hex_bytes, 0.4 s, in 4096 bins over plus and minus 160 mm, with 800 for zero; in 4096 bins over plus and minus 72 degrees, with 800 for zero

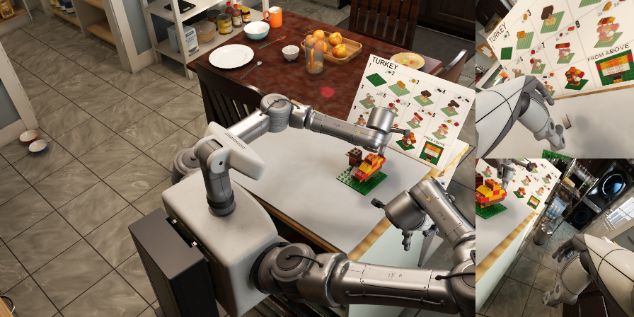R 373 1135 866, 0 100 0, 80 0 60, 74, tips 11 6 134, 25 96 135, 7 96 135, -11 43 71. L 393 1220 1345, 0 100 0, -31 0 -95, 29, tips 14 -18 124, 17 -79 124, 7 -47 80, -11 -43 71. Base. Camera 1291, -8 67 74, 99 11 0

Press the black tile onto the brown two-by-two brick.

8008008008008008004718008008008008008008008008008008008007FB8038CD800800800CBB8147BF7FE8008008007F37FF806800800800800800800
